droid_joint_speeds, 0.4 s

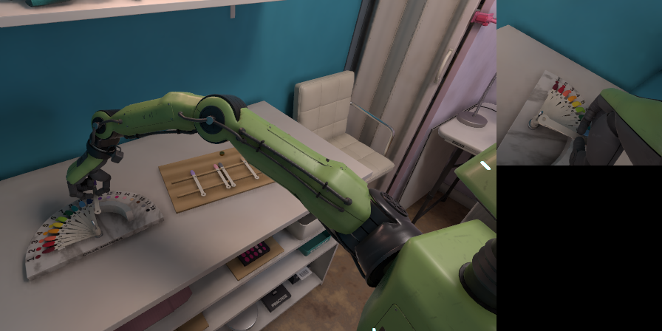R joints -56 133 47 44 130, 597 -556 91, -7 -2 -100, 100 5 -7, 0, tips 17 35 106, 19 55 108, 6 43 70, -10 41 62. Torso joints 558. Base. Camera 396 69 659, -26 -72 -64, -95 31 4

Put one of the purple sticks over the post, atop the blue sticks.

[-0.05, 0.06, 0.08, -0.15, 0.16, 1.00, 0.000, 0.000, 0.000, 0.000, 0.000, 0.000, 0.000, 0.000, 0.000, 0.000, 0.000, 0.000, 0.000, 0.000, 0.000, 0.000]
